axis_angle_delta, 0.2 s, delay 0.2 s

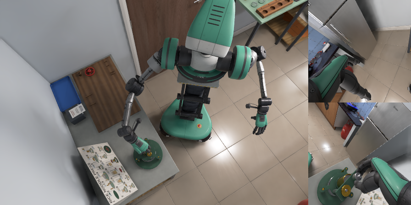R 542 -276 292, -1 -1 -100, 44 90 -1, 21, tips 15 29 124, 24 66 125, 6 65 125, -10 40 64, -21 39 58. L 226 441 121, -1 -1 -100, -98 -18 2, 96, tips 15 12 123, 21 -101 126, 4 -106 126, -13 -107 122, -28 -104 102. Base. Camera 767 -99 1609, -37 -12 -92, -19 98 -5

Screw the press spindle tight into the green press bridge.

right position: -0.1 0.1 0.1; rotation: 0.00 -0.02 -1.00 50.1; gripper: 0.5; thumb: 0.2 1.2 -0.3; index: -0.1 -0.8 -0.2; middle: -0.1 -0.8 -0.2; ring: 0.0 0.0 -0.5; little: 0.0 0.1 -0.4
left position: 0.0 0.0 0.0; thumb: 0.0 0.0 0.0; index: 0.0 -0.4 -0.1; middle: 0.0 0.0 0.0; little: 0.0 0.0 0.0
base: 0.0 0.0 0.0
